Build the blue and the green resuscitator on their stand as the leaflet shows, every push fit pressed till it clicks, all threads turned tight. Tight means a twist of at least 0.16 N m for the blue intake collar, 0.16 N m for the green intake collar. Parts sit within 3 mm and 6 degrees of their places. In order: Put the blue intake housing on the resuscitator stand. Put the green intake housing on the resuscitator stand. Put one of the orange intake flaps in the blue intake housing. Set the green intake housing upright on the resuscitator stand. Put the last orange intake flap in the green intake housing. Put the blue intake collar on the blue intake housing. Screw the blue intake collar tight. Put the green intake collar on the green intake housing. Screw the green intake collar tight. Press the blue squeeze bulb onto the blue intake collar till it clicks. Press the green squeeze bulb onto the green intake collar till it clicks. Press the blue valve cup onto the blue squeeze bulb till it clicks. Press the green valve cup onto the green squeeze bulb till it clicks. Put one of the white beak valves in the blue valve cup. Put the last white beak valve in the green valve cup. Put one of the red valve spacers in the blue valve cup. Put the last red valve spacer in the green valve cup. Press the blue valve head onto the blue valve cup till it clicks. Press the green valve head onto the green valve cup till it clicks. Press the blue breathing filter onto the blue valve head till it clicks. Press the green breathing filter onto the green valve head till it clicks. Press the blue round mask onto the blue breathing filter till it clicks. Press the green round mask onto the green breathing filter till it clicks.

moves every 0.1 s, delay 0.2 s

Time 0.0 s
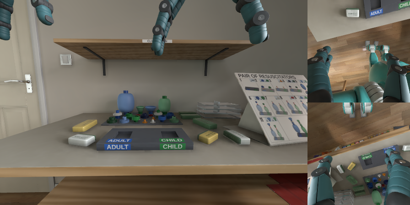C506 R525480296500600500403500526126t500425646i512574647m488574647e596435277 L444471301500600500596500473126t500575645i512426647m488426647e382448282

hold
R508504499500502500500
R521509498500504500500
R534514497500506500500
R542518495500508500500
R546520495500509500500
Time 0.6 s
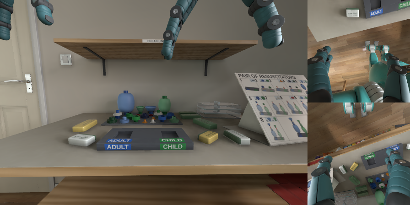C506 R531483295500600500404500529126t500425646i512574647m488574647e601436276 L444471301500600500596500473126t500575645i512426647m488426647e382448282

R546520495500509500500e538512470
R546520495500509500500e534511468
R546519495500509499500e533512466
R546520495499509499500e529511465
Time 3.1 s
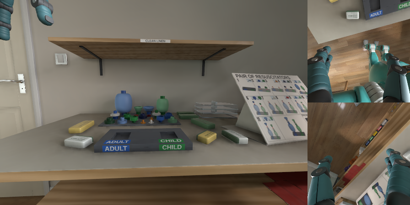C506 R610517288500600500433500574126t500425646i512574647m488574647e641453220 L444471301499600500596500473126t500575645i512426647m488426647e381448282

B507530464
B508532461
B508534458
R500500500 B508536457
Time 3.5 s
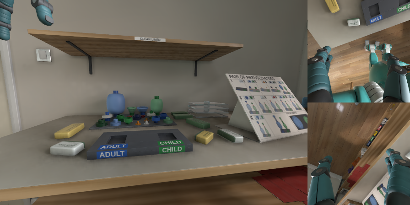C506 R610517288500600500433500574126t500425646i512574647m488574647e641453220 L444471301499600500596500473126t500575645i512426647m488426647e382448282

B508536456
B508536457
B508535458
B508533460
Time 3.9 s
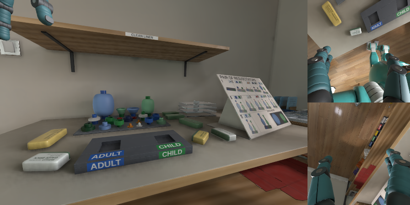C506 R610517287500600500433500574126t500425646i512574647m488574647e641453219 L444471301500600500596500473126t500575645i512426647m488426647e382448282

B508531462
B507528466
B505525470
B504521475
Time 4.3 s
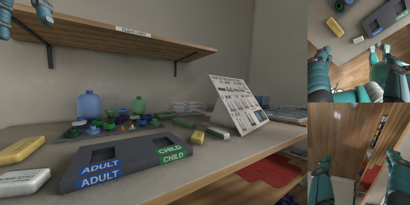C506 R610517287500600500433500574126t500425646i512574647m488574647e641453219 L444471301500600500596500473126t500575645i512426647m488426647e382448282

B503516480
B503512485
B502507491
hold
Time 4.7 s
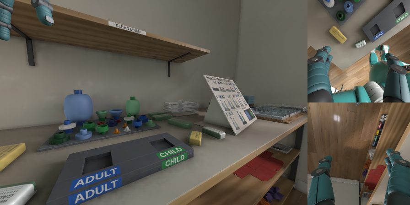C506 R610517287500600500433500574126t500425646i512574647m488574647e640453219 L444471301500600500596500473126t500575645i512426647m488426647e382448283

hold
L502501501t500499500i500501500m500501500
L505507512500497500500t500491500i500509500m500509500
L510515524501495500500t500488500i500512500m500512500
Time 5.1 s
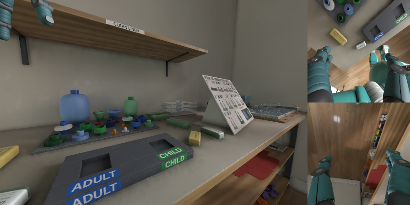C506 R610517287500600500433500574126t500425646i512574647m488574647e641453219 L444471301500600500596500473126t500575645i512426647m488426647e382448282

L515523532502495500500t500489500i500511500m500511500
L519528535502495499500t500492500i500511500m500511500
L521530535502496499500t500493500i500511500m500511500e513512522
L521532534502498500500t500494500i500511500m500511500e514511521
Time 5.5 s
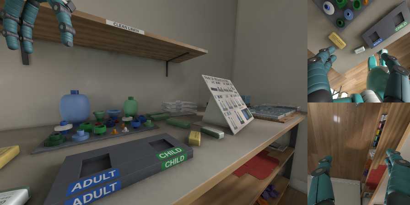C506 R610517287500600500433500574126t500425646i512574647m488574647e641453219 L448478310500600501598501479109t500564646i512438647m488438647e385452289

L521532533502500500500t500494500i500511500m500511500
L522533534502501500500t500494500i500511500m500511500
L522532535503501500500t500493500i500511500m500511500
L521529536t500492500i500504500m500504500
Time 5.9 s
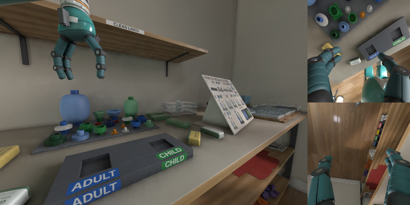C506 R610517288500600500433500574126t500425646i512574647m488574647e641453219 L458491325500600503598500482088t500556646i512450647m488450647e392459300

L520526538502501499500t500491500i500505500m500505500
L520524540502501499500t500491500i500504500m500504500
L519522543502501500500t500491500
L518519544503501500500t500493499i500509499m500509499
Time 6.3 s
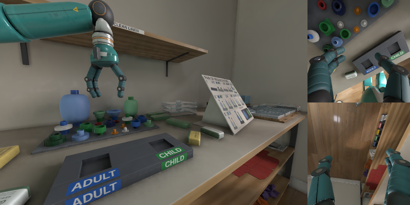C506 R610517288500600500433500574126t500425646i512574647m488574647e641453219 L467504341501600505598500481070t500547646i512459647m488459647e401468310

L517516545t500498500i500501500m500501500
L516514546502501499500t500499500
L516513547502501499500i500497500m500497500
L515512548503502499500
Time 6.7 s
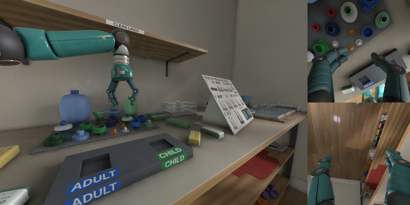C506 R610517288500600500433500574126t500425646i512574647m488574647e641453219 L475514361501600507598501480055t500538646i512466646m488466646e414474317

L515512548503503500500
L515512546503504500500
L513511538503505499500
L509508528503505499500
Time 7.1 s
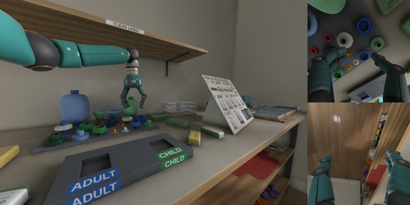C506 R610517288500600500433500574126t500425646i512574647m488574647e641453219 L482520382502600509597500477058t500538646i512463647m488463647e431476323

L505503516
L502501506
hold
hold
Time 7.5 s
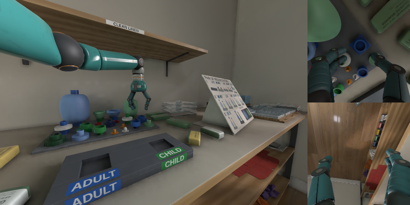C506 R610517288500600500433500574126t500425646i512574647m488574647e641453219 L486524394503599511596500471058t500538646i512463647m488463647e445475325

hold
L503510502t500495500i500505500m500505500
L506520504
L505523503t500495500i500505500m500505500
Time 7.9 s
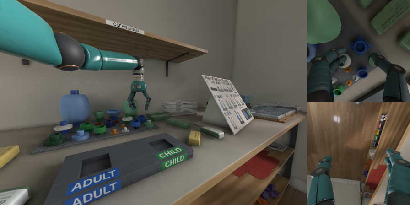C506 R610517288500600500433500574126t500425646i512574647m488574647e641453219 L487525395503599512596500471058t500538646i512463647m488463647e445475325

L503521503t500495499i500504500m500504500
L501517502
L501511501t500495500i500505500m500505500
L500506501t500495500i500505500m500505500
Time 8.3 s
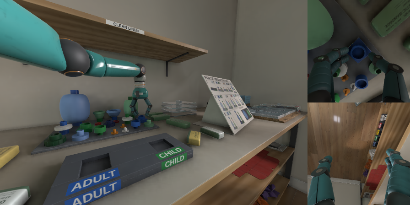C506 R610517288500600500433500574126t500425646i512574647m488574647e641453219 L489534396503599512596500471046t500532645i512469647m488469647e448479325

L500503501i500505500m500505500
Lt500495500i500505500m500505500
Lt500501500i500505500m500501500
Lt500499500i500501500
Lt500491497i500506498m500507498
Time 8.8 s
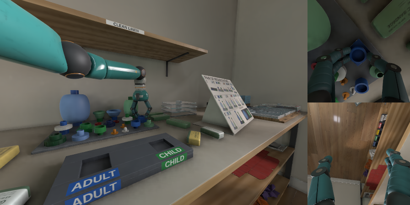C506 R610517288500600500433500574126t500425646i512574647m488574647e641453219 L489537396503599512596500471036t500527646i512475647m488473647e449481325

Lt500482494i500512496m500513496
Lt500477492i500516495m500517495
L500499500t500479492
L500493499i500516495m500517495
L499484498
L498477489500497500500
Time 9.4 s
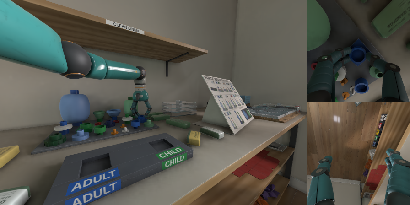C506 R610517288500600500433500574126t500425646i512574647m488574647e641453219 L489536396503599512596500471032t500524645i512476646m488474646e449481325

L496473476500492500500
L493476464500487500500
L491482455499482500500
L491488450499476500500
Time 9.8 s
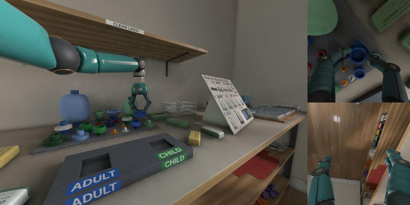C506 R610517288500600500433500574126t500425646i512574647m488574647e641453219 L487526389502599513598500479032t500524645i512476646m488474646e441478325

L491491448499470499500
L491495448499466499500
L492497448499464500500e475492491
L493500448499463500500e479488492
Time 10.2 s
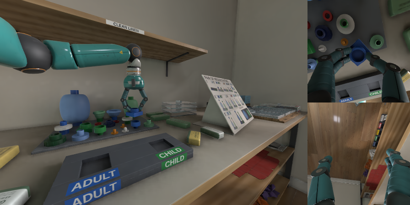C506 R610517288500600500433500574126t500425646i512574647m488574647e641453219 L483521367498599513598500518032t500524645i512476646m488474646e424478321

L493501447499464500500e481486492
L494503447499468500500e485490493
L494504448499471500500e488496494
L494508448499475500500e488499494
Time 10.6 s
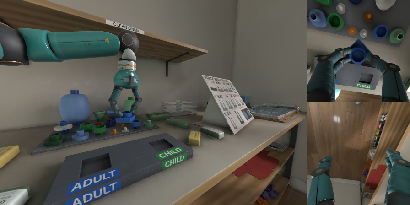C506 R610517287500600500433500574126t500425646i512574647m488574647e641453219 L479520344492599510575500566032t500524645i512476646m488474646e414473317

L494510448499478499500e489502494
L493511449499480499500e492504495
L493513451499483500500e495505497
L495511459499487500500
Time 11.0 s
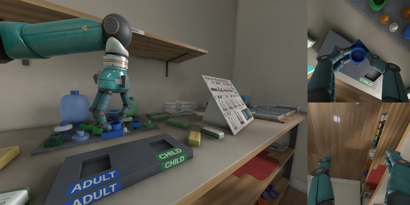C506 R610517287500600500433500574126t500425646i512574647m488574647e641453219 L476524320489599507547499589032t500524645i512476646m488474646e409473315

L496509469499490500500
L497506483
L499502494499498500500
hold
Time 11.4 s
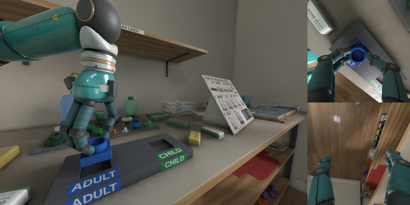C506 R610517287500600500433500574126t500425646i512574647m488574647e641453219 L474529304488599504530500595032t500524645i512476646m488474646e407475314

hold
hold
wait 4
L500505501499501500500
L499510503498501499500
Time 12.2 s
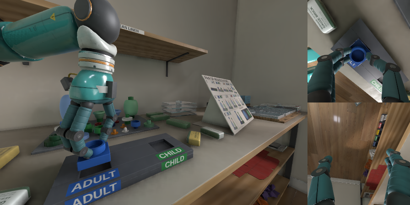C506 R610517287500600500433500574126t500425646i512574647m488574647e641453219 L474529303488599503529500596032t500524645i512476646m488474646e407475314

L499510502
L500509501
L501509500
L500508500
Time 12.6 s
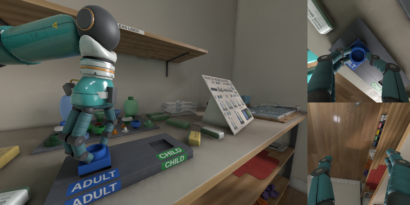C506 R610517287500600500433500574126t500425646i512574647m488574647e641453219 L474532304489599502530502595032t500524645i512476646m488474646e406477313

hold
L500501500
hold
hold
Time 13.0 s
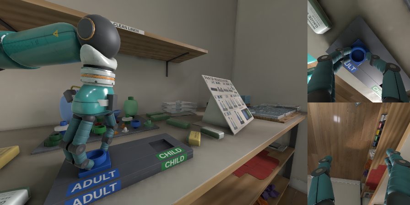C506 R610517287500600500433500574126t500425646i512574647m488574647e641453219 L474535304489599502530502595032t500524645i512476646m488474646e406479313

L500501500t500485495i500513496m500513497
Lt500495499i500504499m500505499
Lt500501500i500499500m500499500
Lt500502500i500498500m500498500
Lt500503500i500497500m500497500
Lt500504500i500496500m500496500
L500501500t500507500i500492500m500492500
Lt500506500m500491500
L498495502t500507500i500493500m500488500
L495484507500499500500m500490500
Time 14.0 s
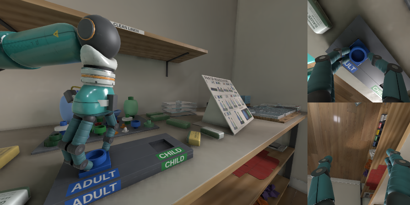C506 R610517287500600500433500574126t500425646i512574647m488574647e641453219 L474535304489599502530502595043t500530645i512470646m488470646e406479313

L487478517500497500500t500504500m500498500
L477481530500495499500m500503500
L469487540499492499500
L466491543500489499500
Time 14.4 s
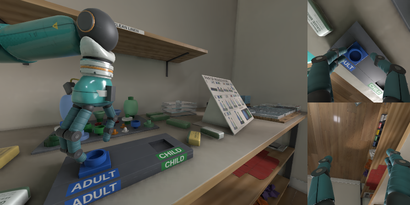C506 R610517287500600500433500574126t500425646i512574647m488574647e641453219 L471530308489599501528502596058t500537645i512464646m488459646e403475311

L466493543500483498500
L465494544501476497500
L464496544501478497500
L464498543501488497500e491493489
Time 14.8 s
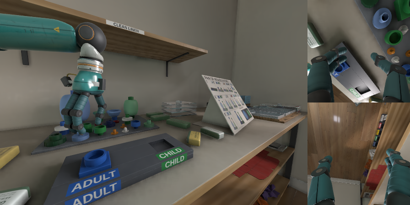C506 R610517287500600500433500574126t500425646i512574647m488574647e641453219 L457525326492600499510502599058t500538645i512464646m488463646e392468301

L465500543502496497500e496494494
L467500544502498497500
L470501540502496498500
L476501533502492499500
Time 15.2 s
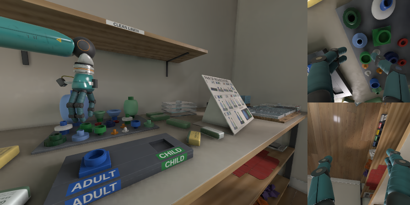C506 R610517288500600500433500574126t500425646i512574647m488574647e641453219 L441524346497600498489501599058t500538645i512464646m488463646e388465297

L485501522501491499500
L494500510
L499500503
hold
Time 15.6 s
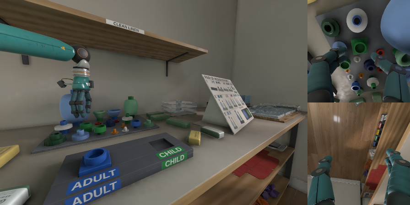C506 R610516288500600500433500574126t500425646i512574647m488574647e641453219 L431524360500600499479501598058t500538645i512464646m488463646e389466299

hold
hold
L501510499500499500500t500495500i500505500m500505500
L503520499
L502524499
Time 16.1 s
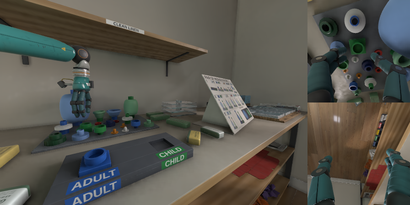C506 R610516288500600500433500574126t500425646i512574647m488574647e641453219 L431524361500600500478500598058t500538645i512464646m488463646e389467299

L501521500t500497500
L500516500t500491499i500507499m500507500
L500511500t500496500i500505500m500504500
L500507500t500496500i500505500m500504500
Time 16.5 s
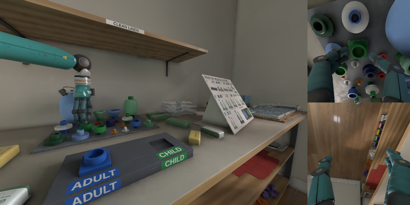C506 R610516288500600500433500574126t500425646i512574647m488574647e641453219 L431533361500600500477500597048t500533645i512468647m488467646e389470299

Lt500497501i500504501m500504501
Li500504500m500504500
Lt500501500i500499500m500505500
Li500499500m500505500
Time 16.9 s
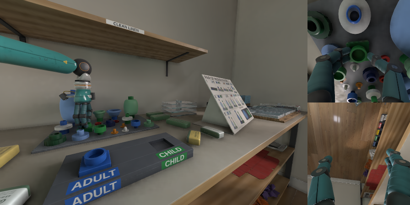C506 R610516288500600500433500574126t500425646i512574647m488574647e641453219 L431536361500600500477500597038t500528645i512473647m488472646e390471299

Lt500497500i500502500m500501500
Lt500488497i500509498m500506498
Lt500485496i500511497m500508497
L500499500t500487496
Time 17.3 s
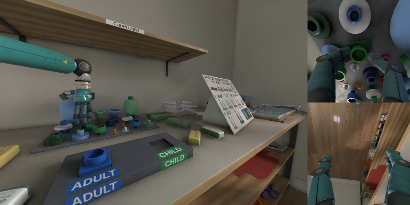C506 R610516288500600500433500574126t500425646i512574647m488574647e641453219 L431536361500600500477500597037t500528645i512473647m488475647e389471299

L500493500t500486496i500511497m500510497
L502486499t500485495i500512497m500511497
L510477496t500484495i500513497m500512497
L519471492
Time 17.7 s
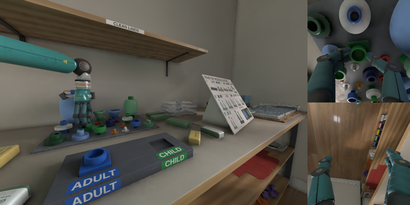C506 R610516288500600500433500574126t500425646i512574647m488574647e641453219 L431535361500600500477500597033t500526645i512475646m488476646e390470299

L530472487500499500500i500513496
L539477483t500483494i500514496m500513496
L544482482500499500500
L546486481t500482494
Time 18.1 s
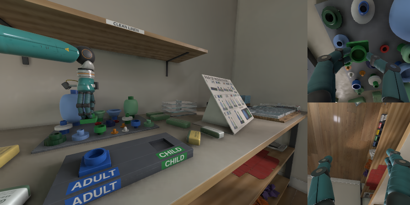C506 R610516288500600500433500574126t500425646i512574647m488574647e641453219 L439524357500600500476500597033t500525645i512475647m488476646e391468301

L546491480499498500500i500515496m500514496e521501518
L546495480499497500500e521502517
L547499479500496500500t500481493i500515495e524505518
L546502479500495500500i500516495
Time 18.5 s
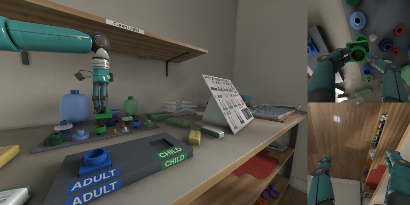C506 R610516288500600500433500574126t500425646i512574647m488574647e641453219 L459518349500600500474500597032t500525645i512475647m488476646e398468307

L546504478500494499500
L545506478500494499500t500480493m500515495
L545509478500495500500i500517495m500516495
L545513478500497500500t500479493
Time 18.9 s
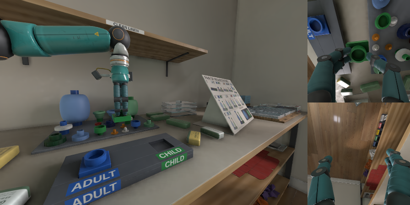C506 R610517287500600500433500574126t500425646i512574647m488574647e641453219 L480518339500600500467500594032t500525645i512475647m488476646e410471315

L544515479
L541516481500501499500
L534515484499503500500
L526511488500503500500
